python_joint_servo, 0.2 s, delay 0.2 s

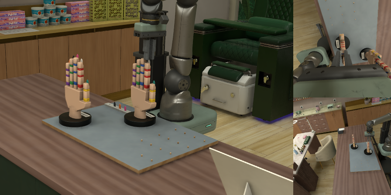R joints 108 -6 39 96 4 88 -61, 201 -336 278, 0 -3 -100, -14 -99 3, 13. Torso joints 318. Base. Camera 1435 -1541 670, -68 66 -30, 69 72 3
arm.servo_j([1.882, -0.111, 0.686, 1.672, 0.063, 1.529, -1.061])
arm.gripper.move(0.013)
torso.move(0.318)
base.move(0.000, 0.000, 0.000)

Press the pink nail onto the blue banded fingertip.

arm.servo_j([1.879, -0.108, 0.685, 1.658, 0.061, 1.541, -1.059])
